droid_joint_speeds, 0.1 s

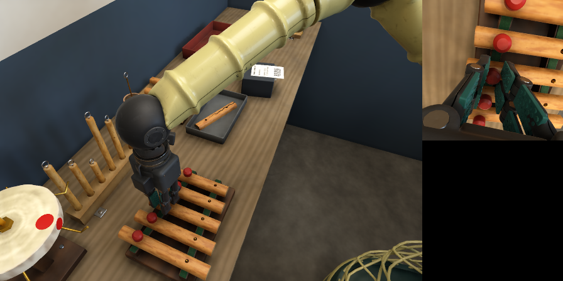R joints 127 12 47 81 135 69 156, 833 9 81, 0 1 -100, -94 35 1, 19. Torso joints 403. Base. Camera 667 279 592, 14 -66 -73, -98 -21 0

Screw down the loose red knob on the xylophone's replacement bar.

[0.00, 0.00, 0.00, 0.00, 0.00, 0.00, 0.00, 0.71, 0.000, 0.000, 0.000, 0.00]
